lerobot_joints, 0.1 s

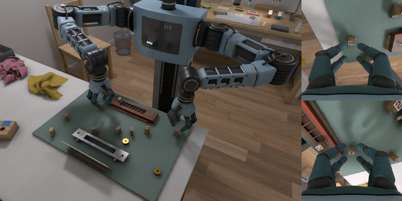R joints 100 36 -105 107 95 -83 94, 431 -119 69, -3 -6 -100, 91 -42 0, 24, tips 19 -20 131, 19 20 131, -19 20 131, -19 -20 131. L joints 92 68 -98 128 -94 85 -42, 376 230 62, 0 0 -100, -21 -98 0, 24, tips 19 20 131, 19 -20 131, -19 -20 131, -19 20 131. Torso joints 626. Base. Camera 915 352 659, -67 -32 -66, -46 89 4
{"right_j1.pos": 99.5, "right_j2.pos": 36.2, "right_j3.pos": -104.8, "right_j4.pos": 107.3, "right_j5.pos": 95.0, "right_j6.pos": -83.0, "right_j7.pos": 94.3, "right_grip.pos": 21, "right_thumb_x.pos": 18.9, "right_thumb_y.pos": -20.1, "right_thumb_z.pos": 131.5, "right_index_x.pos": 18.6, "right_index_y.pos": 20.1, "right_index_z.pos": 131.0, "right_middle_x.pos": -18.6, "right_middle_y.pos": 20.1, "right_middle_z.pos": 131.3, "right_ring_x.pos": -18.6, "right_ring_y.pos": -19.7, "right_ring_z.pos": 131.2, "left_j1.pos": 91.9, "left_j2.pos": 67.6, "left_j3.pos": -98.1, "left_j4.pos": 128.1, "left_j5.pos": -93.6, "left_j6.pos": 84.7, "left_j7.pos": -41.7, "left_grip.pos": 22, "left_thumb_x.pos": 18.6, "left_thumb_y.pos": 20.4, "left_thumb_z.pos": 130.8, "left_index_x.pos": 18.6, "left_index_y.pos": -20.2, "left_index_z.pos": 131.3, "left_middle_x.pos": -18.6, "left_middle_y.pos": -20.2, "left_middle_z.pos": 131.3, "left_ring_x.pos": -18.6, "left_ring_y.pos": 20.2, "left_ring_z.pos": 131.3, "t1.pos": 625.7, "forward.pos": 0.0, "left.pos": 0.0, "turn_left.pos": 0.0}

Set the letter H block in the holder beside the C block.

{"right_j1.pos": 99.8, "right_j2.pos": 41.4, "right_j3.pos": -104.9, "right_j4.pos": 111.9, "right_j5.pos": 93.9, "right_j6.pos": -81.7, "right_j7.pos": 94.3, "right_grip.pos": 22, "right_thumb_x.pos": 18.9, "right_thumb_y.pos": -20.0, "right_thumb_z.pos": 131.5, "right_index_x.pos": 18.6, "right_index_y.pos": 20.1, "right_index_z.pos": 131.7, "right_middle_x.pos": -18.6, "right_middle_y.pos": 20.1, "right_middle_z.pos": 131.4, "right_ring_x.pos": -18.6, "right_ring_y.pos": -20.1, "right_ring_z.pos": 131.3, "left_j1.pos": 92.0, "left_j2.pos": 67.5, "left_j3.pos": -98.1, "left_j4.pos": 128.1, "left_j5.pos": -93.5, "left_j6.pos": 84.8, "left_j7.pos": -41.6, "left_grip.pos": 22, "left_thumb_x.pos": 18.6, "left_thumb_y.pos": 20.3, "left_thumb_z.pos": 130.5, "left_index_x.pos": 18.6, "left_index_y.pos": -20.6, "left_index_z.pos": 130.9, "left_middle_x.pos": -18.6, "left_middle_y.pos": -20.6, "left_middle_z.pos": 130.9, "left_ring_x.pos": -18.6, "left_ring_y.pos": 20.6, "left_ring_z.pos": 131.0, "t1.pos": 625.7, "forward.pos": 0.0, "left.pos": -0.1, "turn_left.pos": 0.0}
